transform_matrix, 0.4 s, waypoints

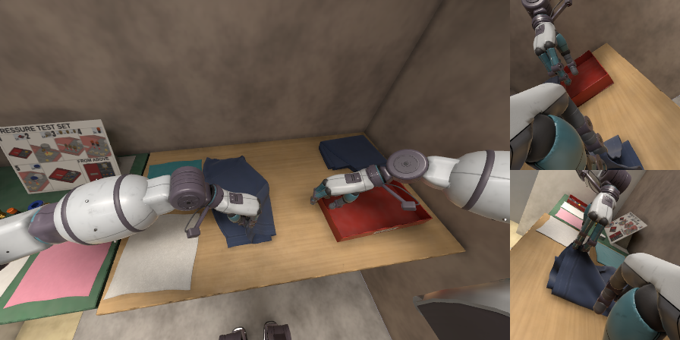R 428 -282 153, 5 21 -98, 24 95 21, 30, tips 21 23 153, 22 93 155, 9 54 93. L 400 -15 135, 1 -11 -99, -7 99 -11, 0, tips 21 -46 154, 31 -64 155, 6 -61 154. Base. Camera 156 -9 697, 64 -7 -77, -12 -99 0
right matrix: -0.970 0.240 0.045 0.428 0.244 0.947 0.207 -0.282 0.007 0.212 -0.977 0.153; gripper: 0.030; thumb: 0.021 0.023 0.153; index: 0.022 0.093 0.155; middle: 0.009 0.054 0.093
left matrix: -0.997 -0.073 0.013 0.400 -0.073 0.992 -0.105 -0.015 -0.005 -0.106 -0.994 0.135; gripper: 0.000; thumb: 0.021 -0.046 0.154; index: 0.031 -0.064 0.155; middle: 0.006 -0.061 0.154
base: 0.000 0.000 0.000

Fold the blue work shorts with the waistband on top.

right matrix: -0.970 0.240 0.044 0.427 0.243 0.948 0.207 -0.283 0.008 0.211 -0.977 0.152; index: 0.021 0.093 0.155
left matrix: -0.997 -0.071 0.019 0.394 -0.073 0.980 -0.187 0.018 -0.005 -0.188 -0.982 0.101; thumb: 0.025 -0.080 0.139; index: 0.028 -0.040 0.144; middle: 0.007 -0.052 0.149
